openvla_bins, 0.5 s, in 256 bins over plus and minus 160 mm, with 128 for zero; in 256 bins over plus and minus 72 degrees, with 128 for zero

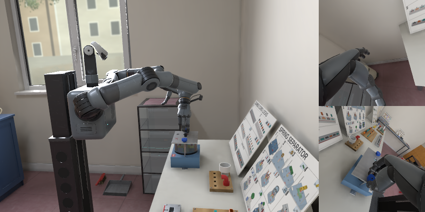R 148 123 1382, 5 98 19, -22 20 -96, 18, tips 16 29 123, 25 64 125, 6 63 124, -13 42 57. L 97 -15 1716, 5 97 22, -94 13 -33, 96, tips 17 32 109, 31 -126 110, 6 -127 111, -20 -126 107. Base. Camera 573, -5 -98 -22

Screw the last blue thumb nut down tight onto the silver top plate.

128 128 127 131 196 143 8 128 128 128 128 128 128 128 128 128 128 128 128 128 128 128 128 128 128 255 128 128 128 128 128 128 128 128 128 128 128 128 128 128 128
